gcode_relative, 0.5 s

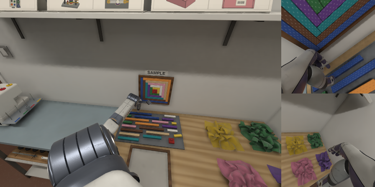R 594 35 522, 0 0 -100, 100 0 0, 96, tips 15 -12 123, 21 106 124, 4 106 125, -13 107 122, -28 104 102. L 458 701 58, 3 3 -100, -66 -75 -4, 13, tips 15 -27 124, 15 -67 126, 6 -44 75, -10 -40 67, -21 -39 60. Base. Camera 96 75 739, 42 70 -58, 86 -52 0

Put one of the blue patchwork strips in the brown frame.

T2 G91 G1 X0.3 Y3.7 Z-9.6 A0.0 B-0.2 C1.0 S13.1
